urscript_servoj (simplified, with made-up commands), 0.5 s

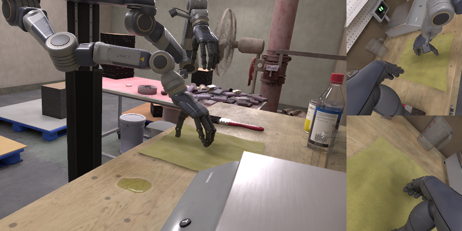R joints -34 70 -60 30 43 -52 19, 531 291 930, 0 0 -100, 71 71 0, 84, tips 15 -2 124, 21 96 126, 4 96 125, -12 97 122, -27 95 107. L joints -80 -63 134 126 80 -104 10, 319 384 1124, 0 0 -100, -100 0 0, 96, tips 15 12 123, 21 -106 124, 4 -106 125, -13 -107 122, -28 -104 102. Torso joints 632. Camera 1237 -43 1226, -90 34 -29, 33 94 8
right: servoj([-0.5942, 1.2289, -1.0391, 0.5236, 0.7502, -0.8995, 0.3314])
right: rq_move(33)
right: set_thumb([0.015, -0.002, 0.124])
right: set_index([0.021, 0.096, 0.126])
right: set_middle([0.004, 0.096, 0.125])
right: set_ring([-0.012, 0.097, 0.122])
right: set_little([-0.027, 0.095, 0.107])
left: servoj([-1.4037, -1.0931, 2.3331, 2.1949, 1.3932, -1.8116, 0.1673])
left: rq_move(0)
left: set_thumb([0.015, 0.012, 0.123])
left: set_index([0.021, -0.106, 0.124])
left: set_middle([0.004, -0.106, 0.125])
left: set_ring([-0.013, -0.107, 0.122])
left: set_little([-0.028, -0.104, 0.102])
set_torso([0.632])

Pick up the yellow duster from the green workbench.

right: servoj([-0.6058, 1.2112, -1.0371, 0.4982, 0.7444, -0.8690, 0.3274])
right: rq_move(32)
right: set_thumb([0.015, -0.003, 0.125])
right: set_middle([0.004, 0.097, 0.125])
right: set_little([-0.028, 0.098, 0.105])
